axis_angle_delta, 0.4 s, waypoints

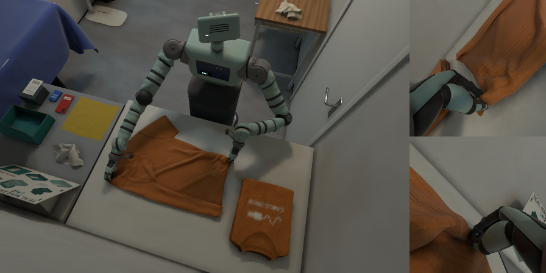R 778 -376 15, 48 -5 -88, 87 -9 48, 0, tips 13 34 103, 18 46 105, 3 46 105. L 473 229 40, 0 0 -100, -100 0 0, 0, tips 12 -33 105, 17 -46 106, 2 -41 106. Base. Camera 950 214 1315, -40 -12 -91, -31 95 1

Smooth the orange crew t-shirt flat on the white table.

right position: 0.0 0.0 -0.1; gripper: 0.2; thumb: 0.0 -0.2 0.1; middle: 0.0 0.0 0.0
left position: -0.4 0.6 0.8; rotation: 0.39 -0.34 0.85 0.9; thumb: 0.4 -2.9 -1.5; index: -0.1 1.9 -0.9; middle: 0.3 1.0 -0.6
base: 0.0 0.0 0.0
